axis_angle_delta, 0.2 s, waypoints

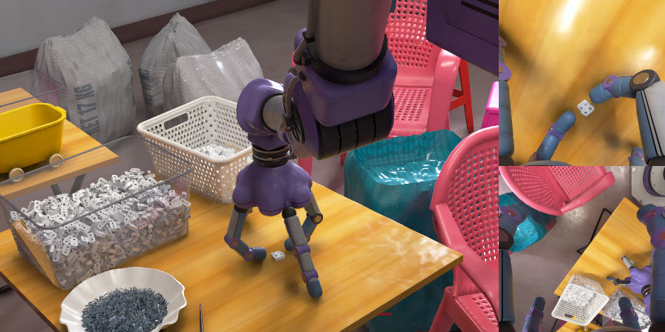R 663 -190 350, 0 0 -100, -12 99 0, 195, tips 0 -110 179, 109 0 179, 0 109 179, -109 0 179. L 603 129 3, 0 0 -100, 8 -100 0, 35, tips 0 28 163, 137 0 165, 0 -27 162, -140 0 163. Camera -462 531 759, 84 -29 -46, -35 -94 -5

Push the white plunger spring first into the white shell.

right position: 0.0 0.0 0.0
left position: -0.2 0.0 0.2; rotation: -0.05 0.33 0.94 1.6; gripper: 3.7; thumb: 0.0 0.1 0.0; index: 0.8 0.0 -0.7; middle: 0.0 -0.1 0.0; ring: -0.5 0.0 -0.5
